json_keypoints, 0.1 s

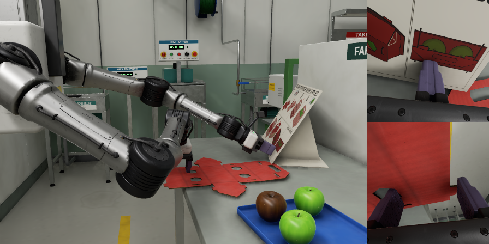R 442 38 870, -6 27 -96, -100 -1 6, 84. L 813 119 891, 85 -22 -47, -25 -97 1, 0. Base. Camera 336 -967 1209, 14 97 -18, 99 -14 -2
{"right": {"points": [449.8, 5.4, 984.8, 494.1, 39.0, 866.5, 390.4, 37.7, 872.9]}, "left": {"points": [710.9, 145.6, 947.4, 810.8, 108.9, 891.2, 815.8, 128.3, 890.9]}, "base": [0.0, 0.0, 0.000]}

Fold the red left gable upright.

{"right": {"points": [444.2, 1.0, 979.8, 482.8, 32.7, 859.7, 382.9, 32.7, 869.6]}, "left": {"points": [716.4, 149.8, 944.3, 818.1, 115.4, 889.8, 822.7, 134.9, 889.8]}, "base": [0.0, 0.1, 0.000]}
